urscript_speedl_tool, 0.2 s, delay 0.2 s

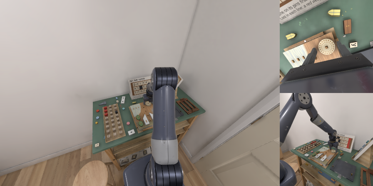R 81 654 614, -5 98 19, 97 0 25, 71. Base. Camera 702, 0 65 76, 100 0 0

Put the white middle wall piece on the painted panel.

speedl(in_tool([0.049, -0.075, -0.018, 0.03, -0.07, 0.60]), a=5)
rq_move(91)
set_base([0.000, 0.000, 0.00])
